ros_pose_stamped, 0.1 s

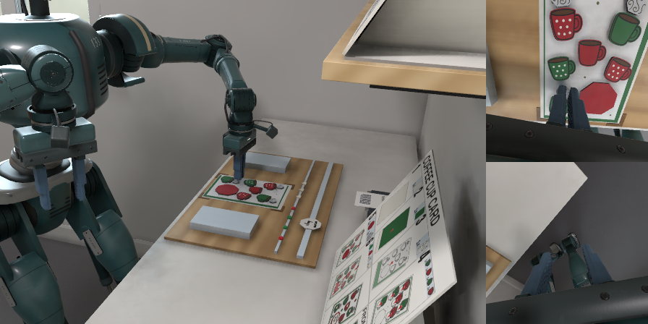R 349 -240 220, -1 0 -100, -34 -94 1, 45. L 335 333 40, -1 0 -100, 12 -99 0, 5. Base. Camera 952 -687 588, -47 79 -39, 85 52 3
right_pose: {position: {x: 0.3494, y: -0.2404, z: 0.2197}, orientation: {x: 0.985, y: -0.171, z: -0.005, w: 0.002}}
right_gripper: {position: 0.0450}
left_pose: {position: {x: 0.3355, y: 0.3334, z: 0.0403}, orientation: {x: -0.998, y: -0.059, z: 0.003, w: 0.000}}
left_gripper: {position: 0.0051}
base: {forward: 0.0000, left: 0.0000, turn_left: 0.000}

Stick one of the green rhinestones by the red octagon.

right_pose: {position: {x: 0.3499, y: -0.2405, z: 0.2196}, orientation: {x: 0.985, y: -0.171, z: -0.005, w: 0.002}}
left_pose: {position: {x: 0.3696, y: 0.3162, z: 0.0493}, orientation: {x: -0.997, y: -0.072, z: 0.003, w: 0.000}}
left_gripper: {position: 0.0191}
